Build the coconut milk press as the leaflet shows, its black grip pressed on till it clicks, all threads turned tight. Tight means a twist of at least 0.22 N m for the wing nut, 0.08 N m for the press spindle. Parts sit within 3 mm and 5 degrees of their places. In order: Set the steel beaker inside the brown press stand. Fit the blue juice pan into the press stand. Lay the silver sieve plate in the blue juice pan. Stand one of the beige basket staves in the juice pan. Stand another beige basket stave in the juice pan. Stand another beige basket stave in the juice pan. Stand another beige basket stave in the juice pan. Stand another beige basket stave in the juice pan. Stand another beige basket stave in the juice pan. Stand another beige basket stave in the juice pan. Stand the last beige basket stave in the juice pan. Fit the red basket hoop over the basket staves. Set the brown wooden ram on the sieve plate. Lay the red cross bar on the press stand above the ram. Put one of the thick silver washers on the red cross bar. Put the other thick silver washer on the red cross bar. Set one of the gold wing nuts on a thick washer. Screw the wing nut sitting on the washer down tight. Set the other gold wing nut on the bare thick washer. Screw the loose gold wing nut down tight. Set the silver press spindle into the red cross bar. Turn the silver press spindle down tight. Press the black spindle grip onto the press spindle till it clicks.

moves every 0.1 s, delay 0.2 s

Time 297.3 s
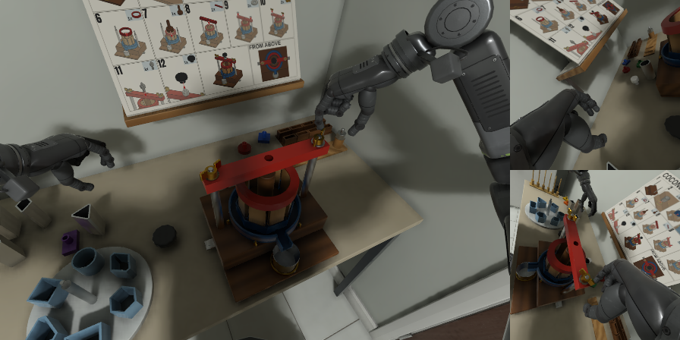C547 R543575344500600500404500528027t515518624i515576625m507543574r490540566l478539560e609576297 L418601333510597524464526410045t515483625i523423626m506424625r490459566l479461560e366554232 E487543

R504503512501513499500t499496501i499503501m500500502r500500502l500500501
R506507519502516498500r500500502
R510509526502519498500l500500502
R512511530502520499500r500500501
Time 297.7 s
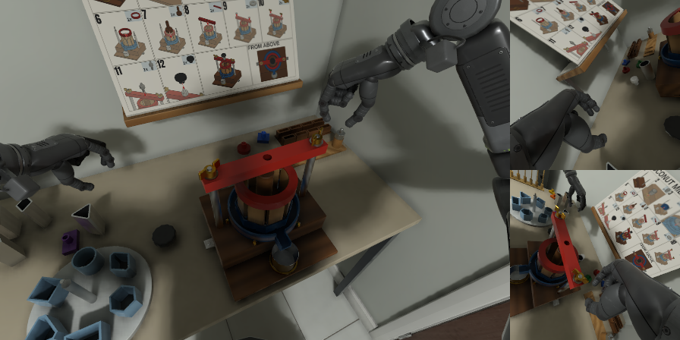C547 R544573348502600501409501541018t515524624i516572625m507543573r490540564l479539558e608574299 L417601334510597524464526410045t515483625i523423626m506424625r490459566l479461560e366554233 E487543

R514515532502520499500
R514518533502519498500
R515520534502519498500
R516522534502519498500
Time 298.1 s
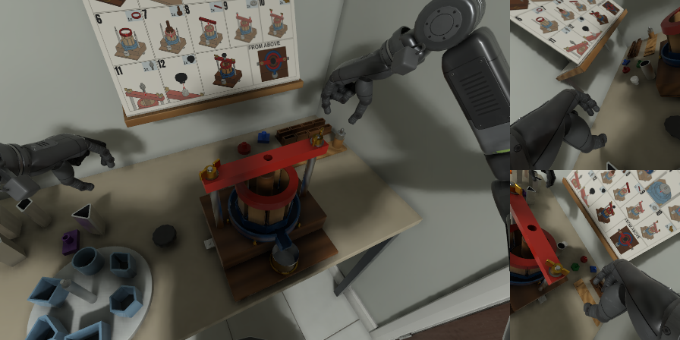C547 R549579360504600502423501564026t515519625i515575626m507543574r490540566l479539559e608575298 L418601334510597524464526410045t515483625i523423626m506424625r490459566l479461560e366554233 E487543

R517523533502519498500
R517524533502519497500
R518525533502520497500
R518526532502520498500
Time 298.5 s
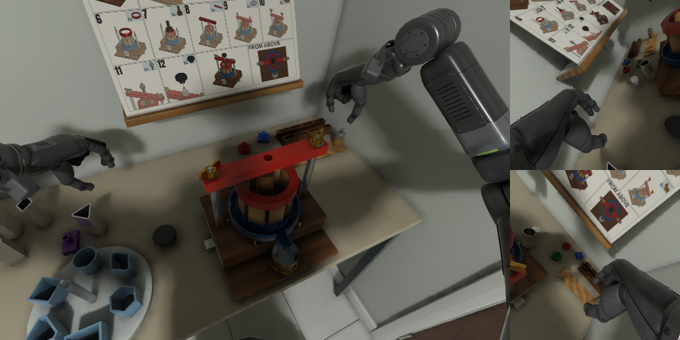C547 R555588373507600502442502582026t515519625i515575626m507543574r490540566l479539559e607577299 L418601334510597524464526410045t515483625i523423626m506424625r490459566l479461560e366554233 E487543

R519528531502520498500
R519528530502519497500
R519529530502519497500
R518528529502519497500
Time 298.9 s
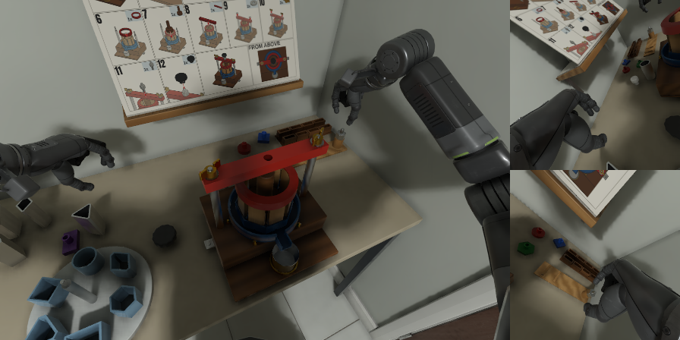C547 R562599386511599502466502594026t515519625i515575626m507543574r490540566l479539559e603580301 L418601334510597524464526410045t515483625i523423626m506424625r490459566l479461560e366554233 E487543

R518529528501519497500
R518528527501519498500
R516526523502517498500
R514521519502515498500
